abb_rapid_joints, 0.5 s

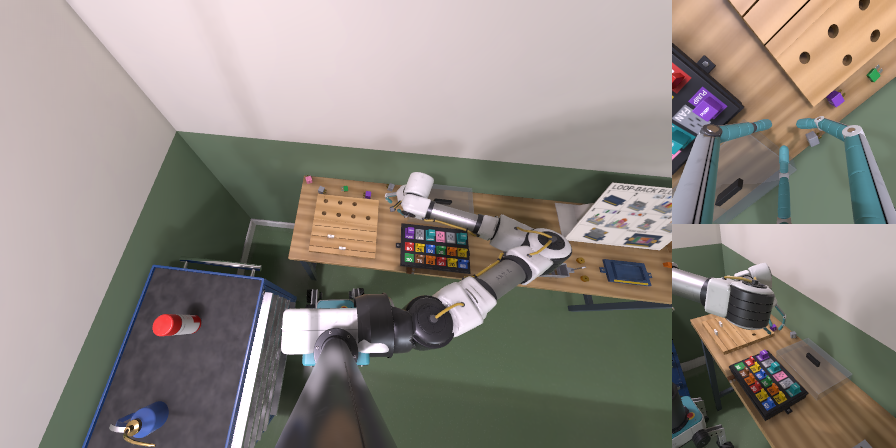R joints 82 68 -101 129 61 -71 56, 509 -284 109, 25 0 -97, 95 19 24, 44, tips 0 -28 200, 25 14 199, -24 14 199. Torso joints 462. Base. Camera 33 -12 1105, 36 0 -93, -1 -100 -1
MoveAbsJ [81.8,67.8,-101.4,129.1,61.2,-71.5,56.2], vmax, fine, tool0;
g_MoveTo 43.6;
Set_thumb [0.0,-27.9,199.5];
Set_index [24.6,14.2,199.5];
Set_middle [-24.4,14.3,199.4];
Set_torso [462.0];
Set_base [0.0,0.0,0.0];

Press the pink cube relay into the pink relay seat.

MoveAbsJ [80.6,47.9,-103.3,122.0,50.1,-68.0,47.7], vmax, fine, tool0;
g_MoveTo 43.7;
Set_thumb [0.0,-27.7,199.6];
Set_index [24.7,14.0,199.9];
Set_middle [-24.4,14.3,199.3];
Set_base [0.2,0.0,0.0];
